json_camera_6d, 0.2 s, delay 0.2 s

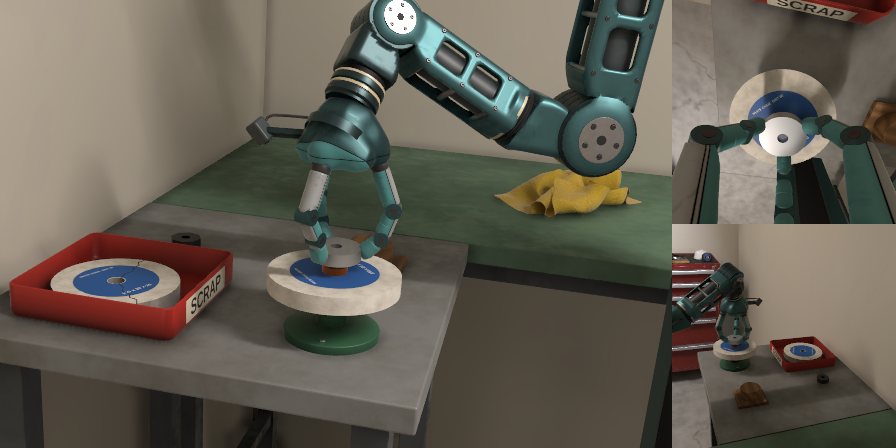R 1 22 987, -6 95 31, 56 -22 80, 47, tips 0 -33 151, 27 16 151, -27 15 151. Base. Camera 434, 6 -95 -31
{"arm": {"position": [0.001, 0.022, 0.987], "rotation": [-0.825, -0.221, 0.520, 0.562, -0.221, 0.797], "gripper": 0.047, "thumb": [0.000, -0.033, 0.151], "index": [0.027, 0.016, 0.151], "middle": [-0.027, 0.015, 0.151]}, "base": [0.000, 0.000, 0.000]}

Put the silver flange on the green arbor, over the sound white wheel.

{"arm": {"position": [0.001, 0.036, 0.991], "rotation": [-0.825, -0.221, 0.520, 0.562, -0.221, 0.797], "gripper": 0.033, "thumb": [0.000, -0.027, 0.149], "index": [0.020, 0.010, 0.148], "middle": [-0.020, 0.010, 0.148]}, "base": [0.000, 0.000, 0.000]}
